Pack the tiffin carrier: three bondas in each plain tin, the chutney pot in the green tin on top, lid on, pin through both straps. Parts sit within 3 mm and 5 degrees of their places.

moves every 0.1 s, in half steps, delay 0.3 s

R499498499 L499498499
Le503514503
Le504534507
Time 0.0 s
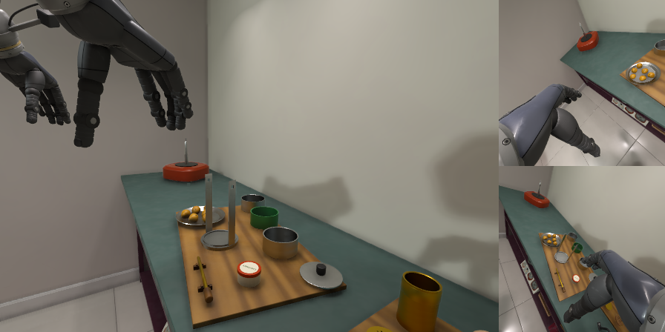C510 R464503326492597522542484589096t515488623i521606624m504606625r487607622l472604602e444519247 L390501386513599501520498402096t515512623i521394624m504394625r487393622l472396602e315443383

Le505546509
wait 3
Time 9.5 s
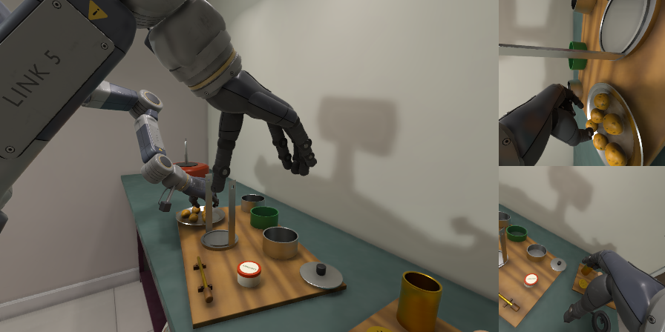C510 R505517331506597523586484548096t515488623i521606624m504606625r487607622l472604602e442533277 L465575452499572570400503495027t515483624i516424625m506456575r490460566l478461560e407489470

L499510499
hold
hold
Lt500495500i500504500
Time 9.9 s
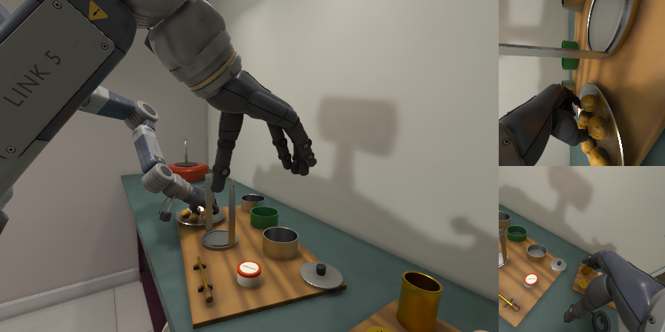C510 R505517331506597523586484548096t515488623i521606624m504606625r487607622l472604602e443533277 L465581452499572570400503495027t515483624i516424625m506456575r490460566l478461560e403499469

Lt500488500i500511500
Lt500488500i500511500
Lt500498500i500502500m500500499r500500499l500500499
Lt500495498i500505498m500500497r500500498l500500498
Lt501493498i501507498r500500497l501500497
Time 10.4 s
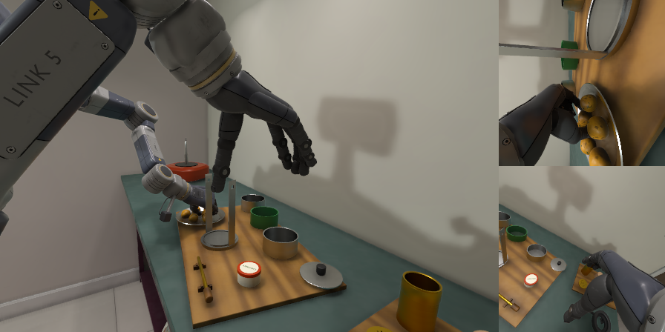C510 R505517331506597523586484548096t515488623i521606624m504606625r487607622l472604602e443533277 L465581452499572570400503495017t515475625i515431626m506456575r490460566l478461560e403499469

Lm500500497r500500497l501499497
Lt501492498i501508498m500500497r500500497
Lt500492498m500500497r500500497l501499498
Lm500500497r500500497l500500498
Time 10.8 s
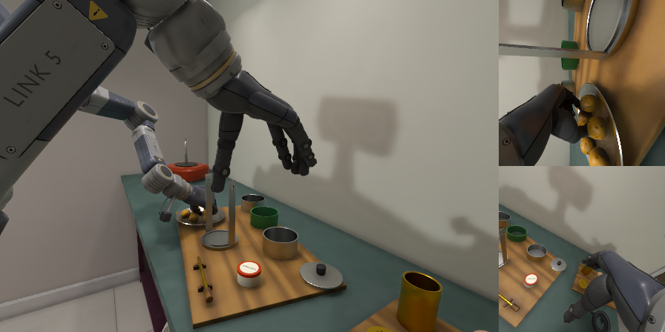C510 R505517331506597523586484548096t515488623i521606624m504606625r487607622l472604602e443533277 L465581452499572570400503495015t515474624i515432625m506456572r490460564l479461558e403499469

Lm500500497r500500497l500500498
L499496499
L500472500496502501500i501507499m500500497r500499497l500499498
L508446500493502504500
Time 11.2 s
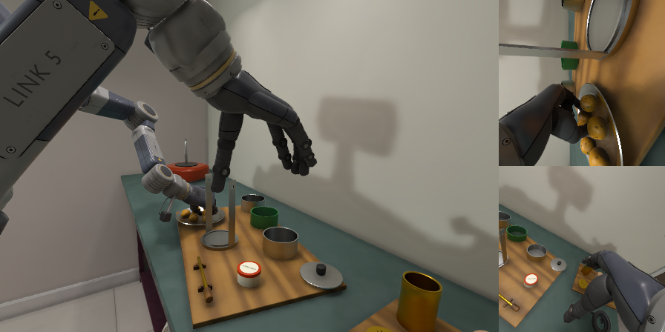C510 R505517331506597523586484548096t515488623i521606624m504606625r487607622l472604602e443533277 L465581452499572570400503495015t515474624i515432625m507456568r490460560l479460555e403499469

L531428499487502506500m500500497l500499498
L557420495481504509500e512434508
L574422487481502509500m500499498r500499499l500499499e530438497
L586432477484500506500e548454484
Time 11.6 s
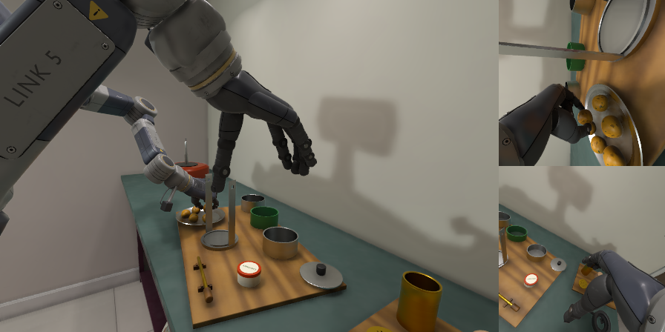C510 R505517331506597523586484548096t515488623i521606624m504606625r487607622l472604602e443533277 L467573452498575567400501496015t515474624i516432625m507456565r490459558l478459553e402495471

L588446464488500505500e564472470
L589460453490498504500r499499499e575484457
L588476443494496503500
L584488435499494499500
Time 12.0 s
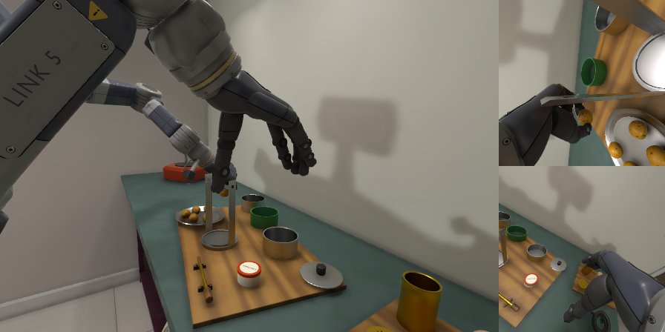C510 R505518331506597523586484548096t515488623i521606624m504606625r487607622l472604602e443533277 L484558448495582556400495498015t515474624i516432625m507455563r490458557l478458551e407482471

L578504428500492497500
L571516423502492496500e577528412
L565528420500492494500e570530405
L558536418500492492500e559532404
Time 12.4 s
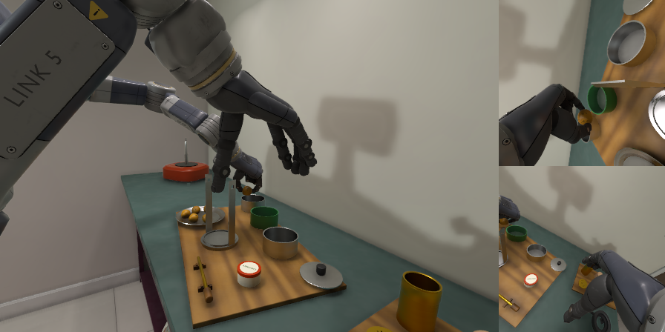C510 R505517331506597523586484548096t515488623i521606624m504606625r487607622l472604602e443533277 L503554434491584553400493494015t515474624i516432625m507455563r490458556l478458551e424482459

L550542423499492493500e546538405
L543540432496492493500e533536411
R497498500 L528532451496494493500
L516522470495498494500
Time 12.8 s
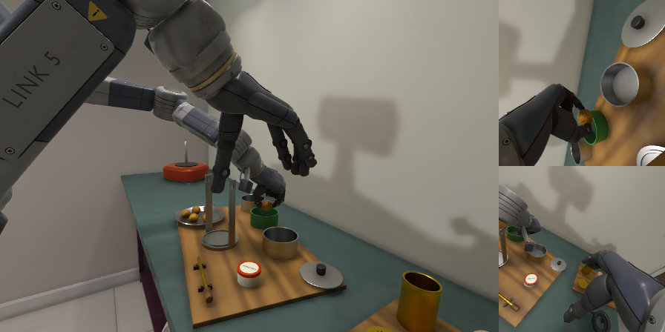C510 R505518331506597523586484548096t515488623i521606624m504606625r487607622l472604602e442534277 L517561417491584553401497488015t515474624i516432625m507455563r490458556l478458551e439488439

L508508488
L500502497
hold
hold
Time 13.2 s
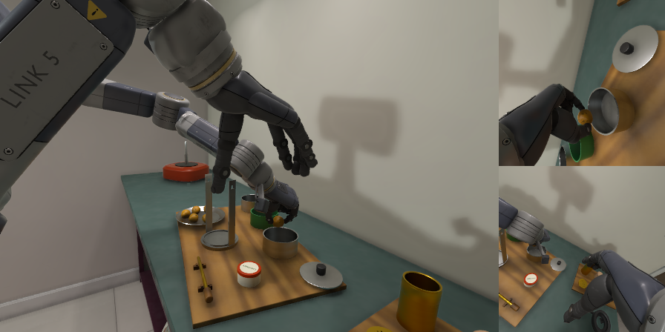C510 R505518330506597523586484548096t515488623i521606624m504606625r487607622l472604602e442533277 L524567407492586550401500484015t515474624i516432625m507455563r490458556l478458551e444494425

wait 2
L497498503
L496496504
Lt502493499r500499500
hold
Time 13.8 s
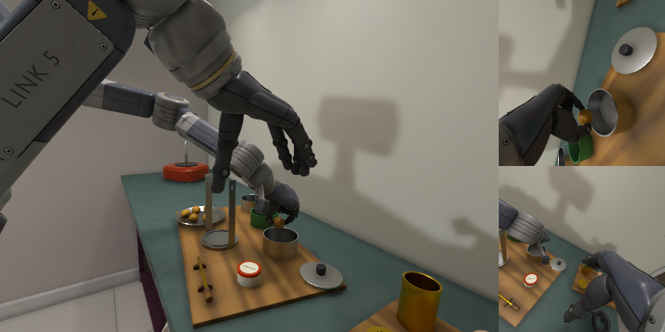C510 R505518331506597523586484548096t515488623i521606624m504606625r487607622l472604602e442533277 L524568406492587549401500484015t515474624i516432625m507455563r490458556l478458551e444494425

hold
L499520501500498500500
L499538501
L499542499
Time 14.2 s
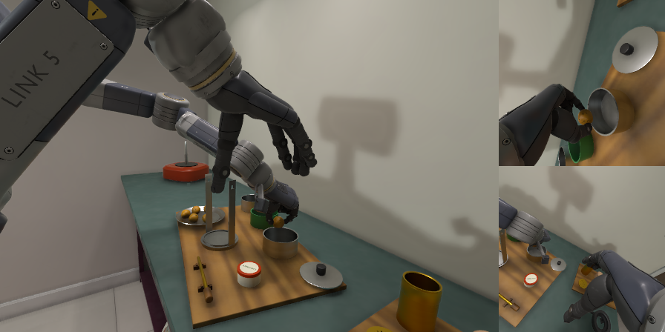C510 R505517331506597523586484548096t515488623i521606624m504606625r487607622l472604602e442533277 L524567407492587549401500484015t516474624i516432625m507455563r490457556l478458551e444494425

L497538500
L499530501
L499522501t499492498
L497512500
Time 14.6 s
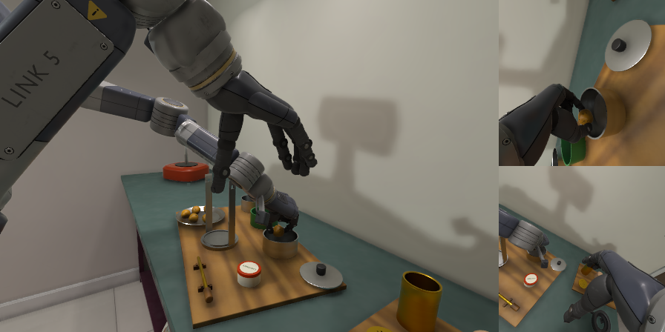C510 R505518331506597523586484548096t515488623i521606624m504606625r487607622l472604602e442533277 L524575407491587549401500483015t516474624i516432625m507455563r490457556l478458551e444498422

hold
hold
hold
Lt500496499i500504499
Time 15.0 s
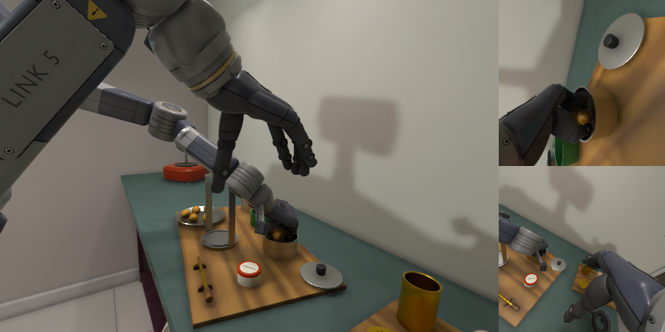C510 R505517331506597523586484548096t515488623i521606624m504606625r487607622l472604602e442533277 L524579407492587549401500483015t515474624i516432625m507455563r490457556l478458551e443501420

Lt501500500i500501500
Lt500501500i500498500
Lt500503500i500497500
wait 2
Lt500502500m500501505r500500503l500500502
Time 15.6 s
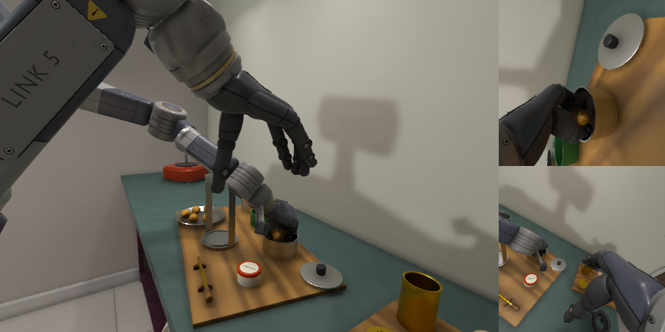C510 R505518331506597523586484548096t515488623i521606624m504606625r487607622l472604602e442533277 L524579407492587549401500483017t515475624i515431625m507455563r490457556l478458551e443501420

Li500499500m500502507r500500504l501502505
Lm500501508r500504505l500501503
Lm500500506r500502505l501502505
Lr500501504l501502503
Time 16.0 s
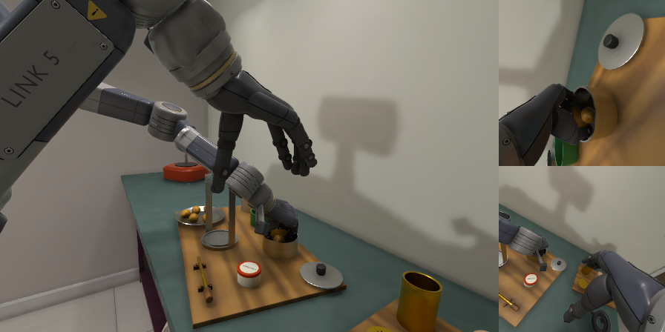C510 R505518331506597523586484548096t515488623i521606624m504606625r487607622l472604602e442533277 L524579407492587549401500483020t515477624i515429625m507455564r490457557l478458552e443501420

Lr500500502l501501503
Lr500500502
L497484503r500500501
L497458503e505474514
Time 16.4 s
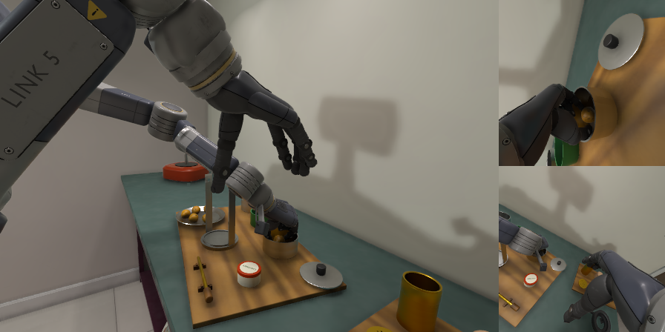C510 R505518331506597523586484548096t515488623i521606624m504606625r487607622l472604602e442533277 L524579407492587549401500483021t515478624i515428625m507457572r490460563l479461558e443501420

L493434507500502500500e504460531
L483420517503506500500e497454551
L468422536504510502500m500500501r500500501e485454573
L451436557507512502500l500500501e473458583
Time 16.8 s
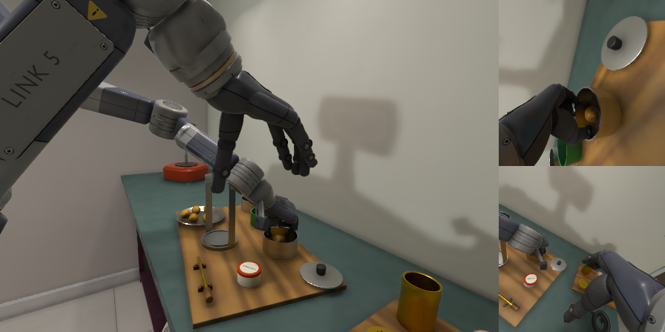C510 R505518331506597523586484548096t515488623i521606624m504606625r487607622l472604602e442533277 L524575407492587549401500484021t515478624i515428625m507456573r490460565l479461559e444499422

L439448570508512503500e460458590
L434456573508512503500
L431462573511512503500
L429468571511512503500e442468570
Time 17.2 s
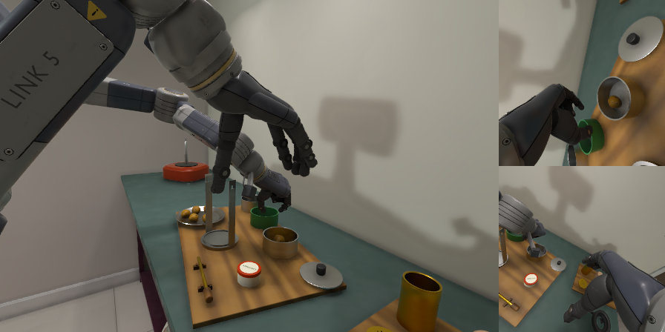C510 R505517331506597523586484548096t515488623i521606624m504606625r487607622l472604602e442533277 L518559414495585553400500490021t515478624i515428625m507457573r490460565l479461559e440489437

Re501498499 L427476571511512503500m500500501e438464566
L424486571513512502500e433468563
L420498569514512504500e429476556
L418510565514512504500e431482546
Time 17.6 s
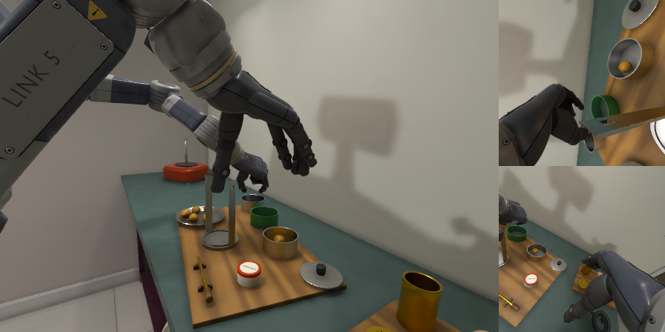C510 R505517331506597523586484548096t515488623i521606624m504606625r487607622l472604602e442533277 L503551431499580559400499500021t515478624i515428625m507457574r490460566l478461560e428481456

L415524558514512504500e431494540
L416536551514510501500e436506533
Re500498503 L415546543514510501500e445514525
Re497498503 L417556536513508502500e444528521
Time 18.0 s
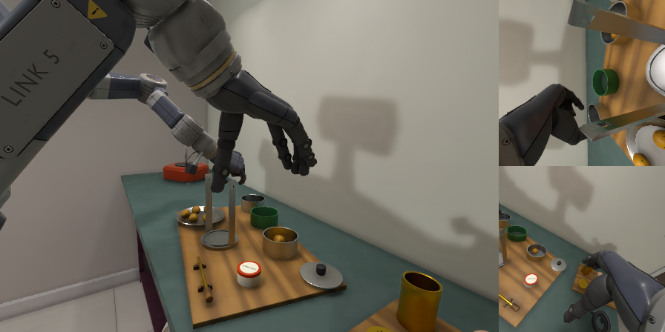C510 R505517331506597523586484548096t515488623i521606624m504606625r487607622l472604602e443533277 L487550446504574567401496509021t515478624i515428625m507457574r490460566l478461560e412475468

L421558528508506500500e425558521
L422556518506504497500e407580516
L436542512e417566507
L456528507501502499500e436544501
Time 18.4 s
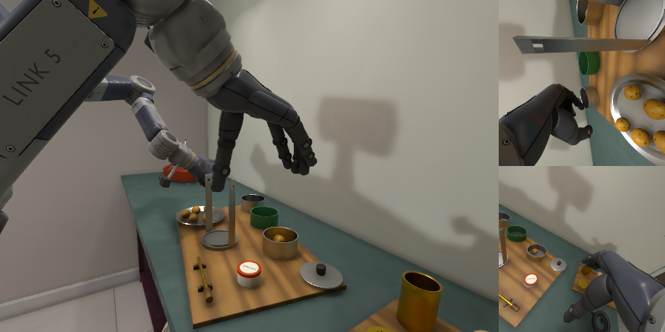C510 R505517331506597523586484548096t515488623i521606624m504606625r487607622l472604602e443533277 L469559457508567574402494517021t515478624i515428625m507457574r490460566l478461560e398478475

L474514504e458528498
L490504501e482514498
hold
hold
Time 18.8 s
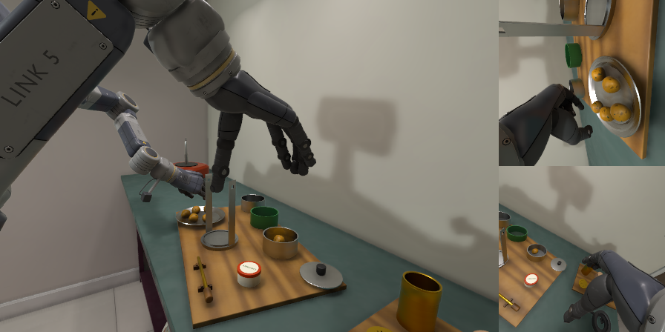C510 R504517331506597523586484548096t515488623i521606624m504606625r487607622l472604602e442533277 L455569460511565575402495519021t515478624i515428625m507457574r490460566l478461560e380491477

hold
hold
L497516500501500499500t500504500i500496500
L499536499
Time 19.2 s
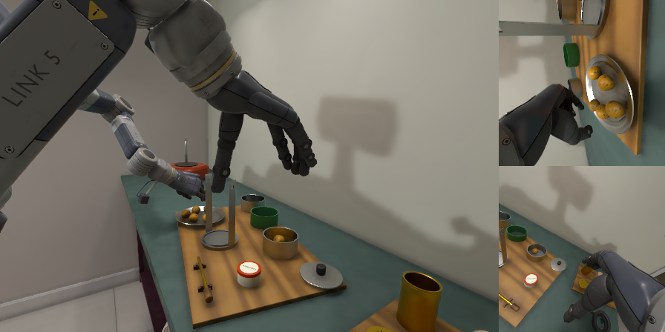C510 R505518331506597523586484548096t515488623i521606624m504606625r487607622l472604602e442533277 L454570460511565575402495519021t515478624i515428625m507457574r490460566l478461560e378493477

L499540499e493540490
L499534499e482544486
L499528499e485534489
L499522499
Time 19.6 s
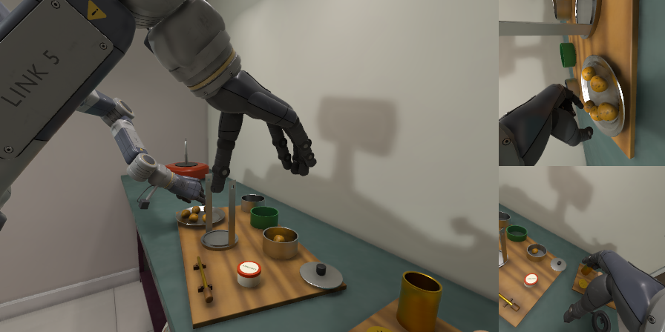C510 R505517331506597523586484548096t515488623i521606624m504606625r487607622l472604602e442533277 L454575460511564576402495519026t515481624i515424625m507457574r490460566l478461560e378496476

L499512499
hold
hold
hold
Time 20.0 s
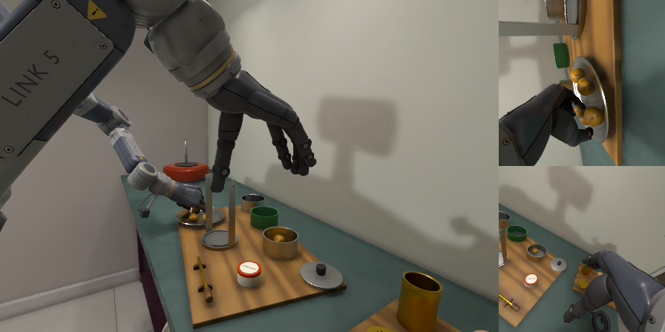C510 R505517331506597523586484548096t515488623i521606624m504606625r487607622l472604602e443533277 L454581460511564576402495519027t515482624i515424625m507457574r490460566l478461560e375503474

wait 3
L499500499
hold
hold
L499498499
Lt500495500i500504500
Lt500487500i500512500
hold
Lt500498500i500502500
Lt501495498i501505498m500500498r500500498l500500498
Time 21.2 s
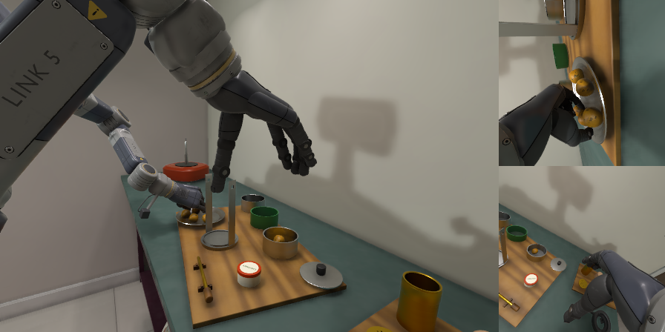C510 R505517331506597523586484548096t515488623i521606624m504606625r487607622l472604602e443533277 L454581460511564576402495519026t515481624i515425625m507457574r490460566l478461560e375504473

Lt501493498i501508498m500500497r500500497l501500497
Li501507498m500500497
Lt500493499i500507499m500500497r500500497l501499497
Lt500492499m500500497r500500497
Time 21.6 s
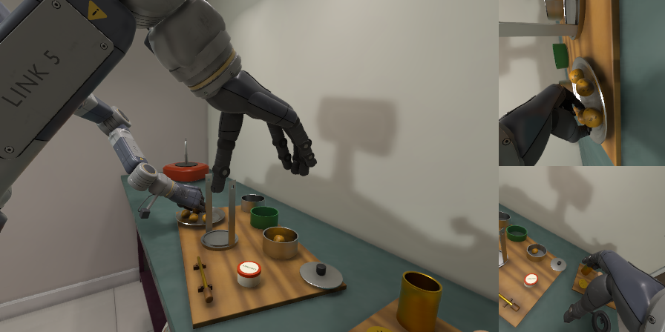C510 R505517331506597523586484548096t515488623i521606624m504606625r487607622l472604602e443533277 L454581460511564576402495519015t515474624i515432625m507456574r490460565l478461559e376504473

Lm500500497l500500498
Lt500491498i501509498m500500497r500500497l500500498
L499494499
L501472499497502503500t501492498m500500497r500499497l500499498
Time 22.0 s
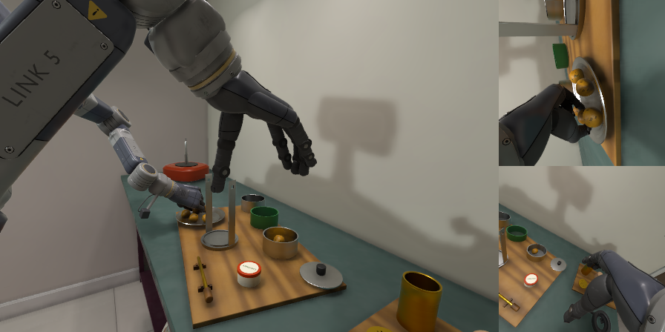C510 R505517331506597523586484548096t515488623i521606624m504606625r487607622l472604602e443533277 L454581460511564576402495519013t515473624i515433625m507456570r490460561l479460555e375504473

L510450496493502504500
L538444485483504505500m500500497l500499498
L567446470473506506500m500499498r500499499
L584452459468508507500e569446505
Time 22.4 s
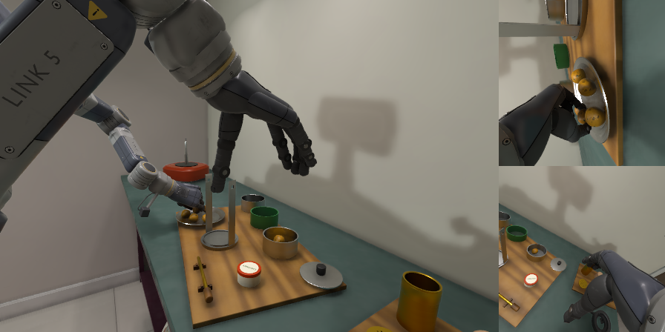C510 R505517331506597523586484548096t515488623i521606624m504606625r487607622l472604602e443533277 L454579460511565575402495519013t515472624i515433625m507456567r490460558l479460553e375502474

L590460454467506505500e575450500
L591468451467504502500t500492498m500499499r499499499e571464493
L588472448466504501500e570472486
L585478445466504501500
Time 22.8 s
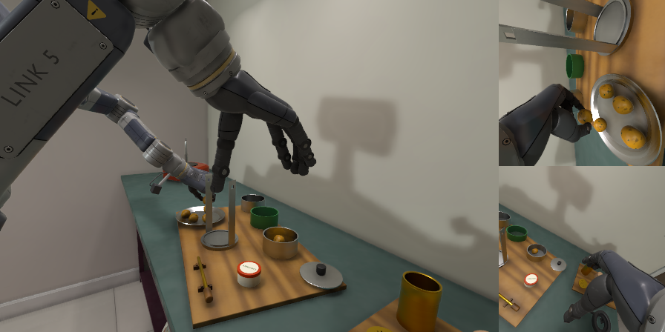C510 R505517331506597523586484548096t515488623i521606624m504606625r487607622l472604602e443533277 L467568454511578562403494525013t515472624i515433625m507456564r490458557l478459551e384491477

L584482441466504501500
L583488437463504501500
L580494434463504501500
L575500431465504499500e564506464
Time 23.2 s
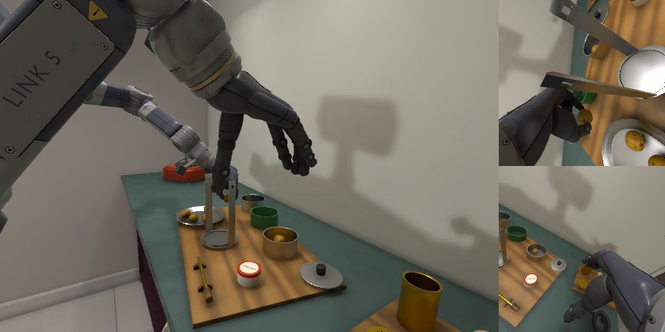C510 R505517331506597523586484548096t515488623i521606624m504606625r487607622l472604602e442533277 L487563442511591540404499529014t515472624i515433625m507455563r490458556l478459551e400484474

L569504425465502499500
L564510421466504501500
L560516420470506503500
L553518421474506501500
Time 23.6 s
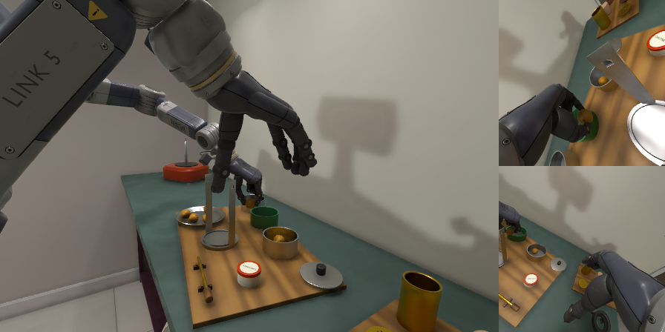C510 R505518331506597523586484548096t515488623i521606624m504606625r487607622l472604602e443533277 L506562426511598514405506531014t515473624i515433625m507455563r490458556l478459551e414484467

L544520426479506503500
L530516444484506503500e531538454
L518510463490504501500
L507502483
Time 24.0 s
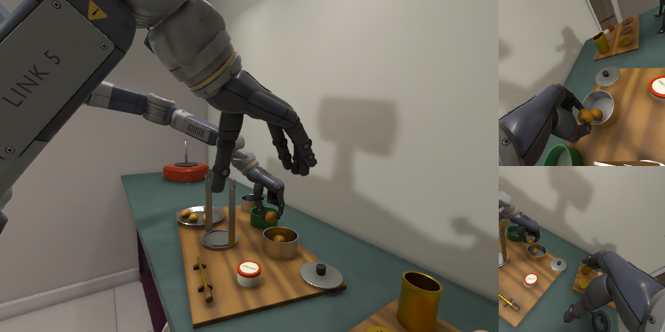C510 R505517331506597523586484548096t515488623i521606624m504606625r487607622l472604602e443533277 L519565408509599491406511533014t515473624i515433625m507455563r490458556l478459551e425493457

L499500496
hold
hold
L496518498
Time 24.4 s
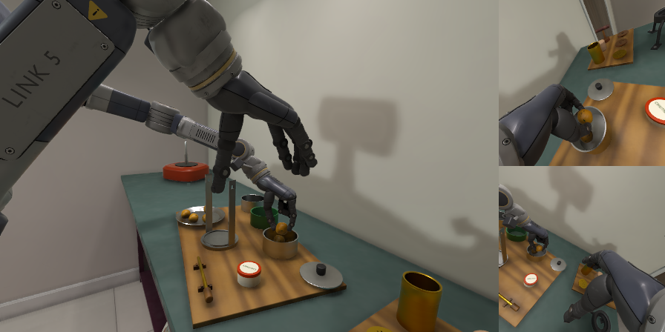C510 R505518331506597523586484548096t515488623i521606624m504606625r487607622l472604602e443534277 L525568399507598483407512534014t515473624i515433625m507455563r490458556l478459551e429499450

L495536497500502500500
L495542497
L497536500
L497530500
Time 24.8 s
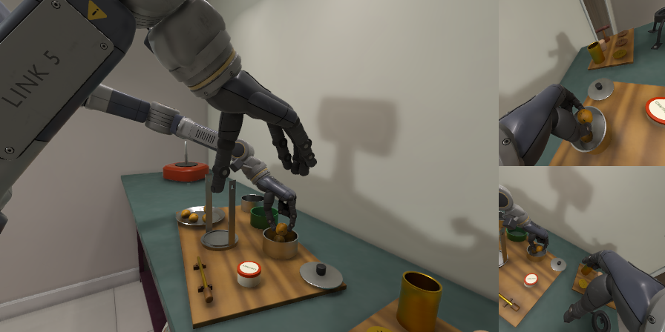C510 R505517331506597523586484548096t515488623i521606624m504606625r487607622l472604602e443534277 L524569399507598483407513534014t515473624i515433625m507455563r490458556l478459551e429500449

L496522498
L497512500
hold
Lt499491498
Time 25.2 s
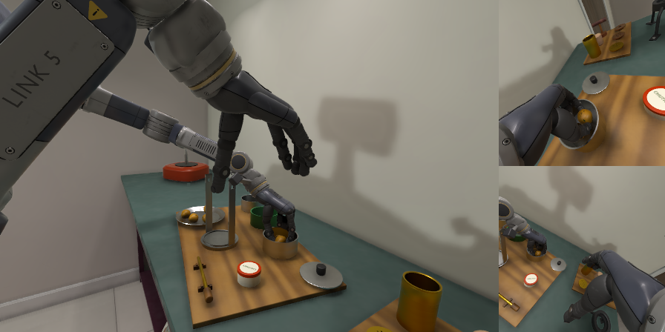C510 R505517331506597523586484548096t515488623i521606624m504606625r487607622l472604602e443534277 L524578398506598483407512535014t515473624i515433625m507455563r490458556l478459551e429506446

hold
Lt499494499i501506499
Lt501498500i501502500
Lt501501500i500499500
